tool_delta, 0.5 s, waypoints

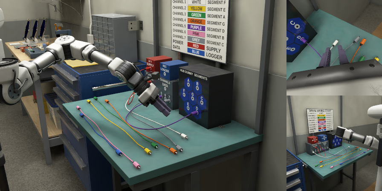R 77 453 1156, 69 70 -16, -23 1 -97, 23. Base. Camera 563, -1 32 95, 100 4 0

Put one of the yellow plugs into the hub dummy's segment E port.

R459600483452500547500 B500500500
